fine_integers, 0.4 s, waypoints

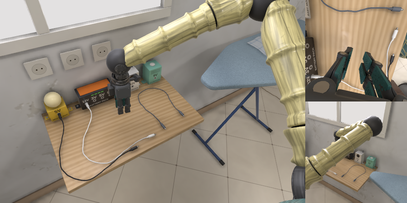R 724 -234 110, 1 0 -100, -85 53 -1, 28. Camera 314 156 752, 38 -56 -73, -79 -61 6
72425,-23388,10953,-15176,27464,-68,2847

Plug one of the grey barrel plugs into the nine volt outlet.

67311,-25730,11022,-20955,23372,-63,2848
